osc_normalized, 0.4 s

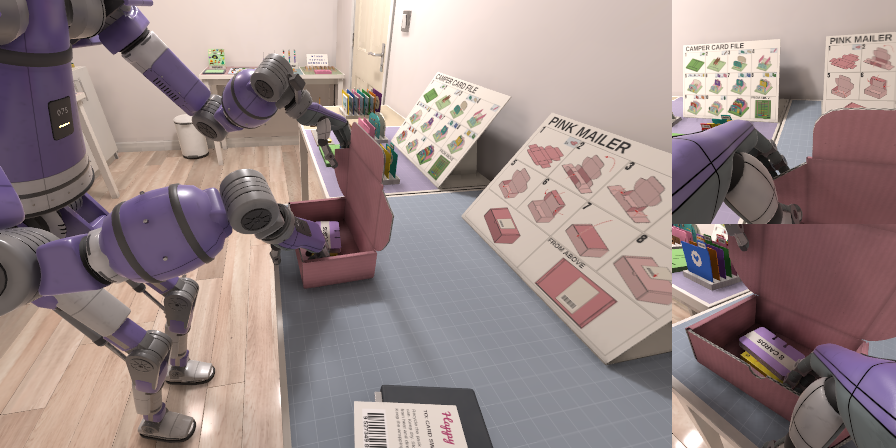R 475 -103 807, -25 26 -93, 90 42 -12, 54, tips 15 13 124, 21 81 125, 4 81 125, -11 80 121. L 567 89 937, 30 -36 -88, -77 -64 0, 29, tips 15 -25 124, 21 -69 125, 4 -69 125, -13 -69 122. Base. Camera 551 -580 1214, 1 83 -56, 100 1 3

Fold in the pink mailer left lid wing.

[-0.004, 0.000, -0.047, 0.000, 0.000, 0.000, -0.11, 0.000, 0.000, 0.000, 0.000, 0.000, 0.000, 0.000, 0.000, 0.000, -0.008, 0.007, 0.000, 0.004, -0.006, -0.001, 0.000, 0.000, 0.000, 0.68, 0.001, -0.023, 0.003, 0.000, 0.031, 0.000, 0.000, 0.039, 0.000, 0.000, 0.045, 0.000, 0.000, 0.000, 0.000]
